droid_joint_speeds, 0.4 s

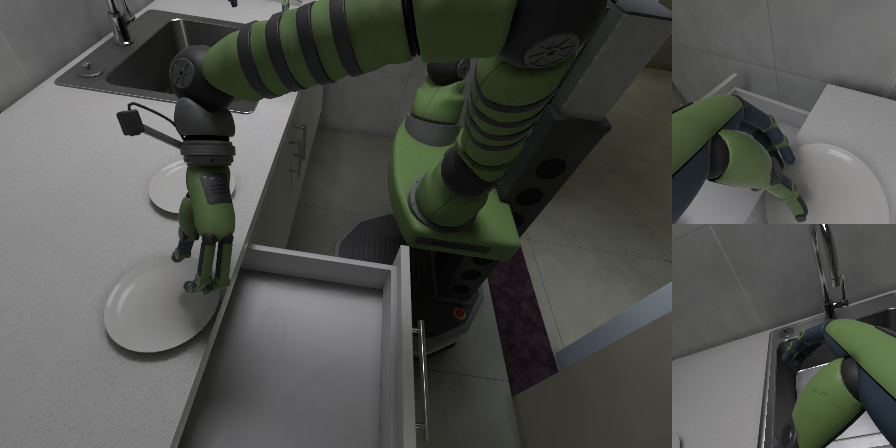R joints -38 -1 -19 122 -24 7 66, 569 -61 1114, 23 74 -63, 96 -29 1, 118, tips 15 -28 141, 23 110 144, 6 110 144. L joints 42 11 33 105 112 -80 -22, 520 568 985, 34 25 -91, 70 -71 7, 39, tips 15 -14 146, 23 -68 144, 6 -68 143. Torso joints 345. Camera 325 818 1417, -1 -65 -76, -99 -11 10

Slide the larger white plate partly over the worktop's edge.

[0.00, 0.00, 0.00, 0.00, 0.00, 0.00, 0.00, 0.00, 0.000, 0.000, 0.000, 0.000, 0.000, 0.000, 0.000, 0.000, 0.000, 0.08, 0.21, 0.04, 0.01, -0.16, 0.06, 0.17, 0.66, 0.000, 0.000, 0.000, 0.000, 0.000, 0.000, 0.000, 0.000, 0.000, 0.000]
